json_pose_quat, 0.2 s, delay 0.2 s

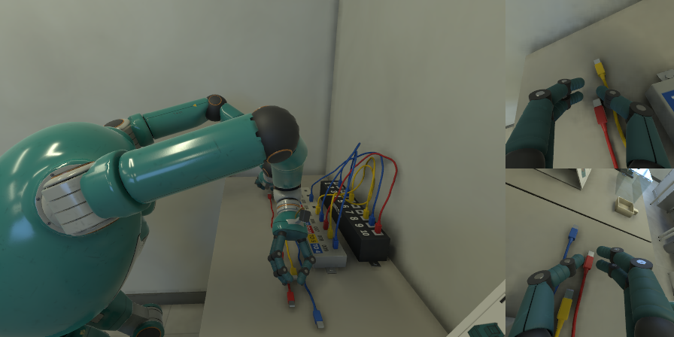R 460 -276 50, -25 -75 -61, -94 4 34, 18, tips 0 -17 145, 12 18 146, -12 17 147. L 600 243 36, 21 75 -63, 80 -50 -33, 17, tips 0 18 145, 12 -16 146, -12 -17 146. Base. Camera 226 -723 479, 29 90 -33, 95 -31 -1
{"right": {"position": [0.460, -0.276, 0.050], "rotation": [0.406, 0.669, -0.597, 0.173], "gripper": 0.018, "thumb": [0.000, -0.017, 0.145], "index": [0.012, 0.018, 0.146], "middle": [-0.012, 0.017, 0.147]}, "left": {"position": [0.600, 0.243, 0.036], "rotation": [0.328, -0.820, -0.376, -0.281], "gripper": 0.017, "thumb": [0.000, 0.018, 0.145], "index": [0.012, -0.016, 0.146], "middle": [-0.012, -0.017, 0.146]}, "base": [0.000, 0.000, 0.000]}

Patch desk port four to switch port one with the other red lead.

{"right": {"position": [0.454, -0.277, 0.033], "rotation": [0.409, 0.661, -0.606, 0.168], "thumb": [0.000, -0.018, 0.145], "index": [0.012, 0.017, 0.146], "middle": [-0.012, 0.018, 0.147]}, "left": {"position": [0.605, 0.240, 0.020], "rotation": [0.329, -0.819, -0.377, -0.281], "gripper": 0.018, "thumb": [0.000, 0.018, 0.146], "index": [0.012, -0.017, 0.146]}}
